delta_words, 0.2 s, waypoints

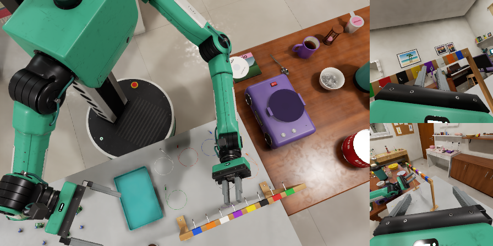R -188 687 -24, 89 38 -26, -25 -8 -96, 110. L 134 822 28, -6 -44 -90, -84 51 -19, 26. Camera 1151, -1 95 30, 100 1 0

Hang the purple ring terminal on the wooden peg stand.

R away 1 tipaway 0 L right 1 down 7 away 17 tipaway 0 open 10
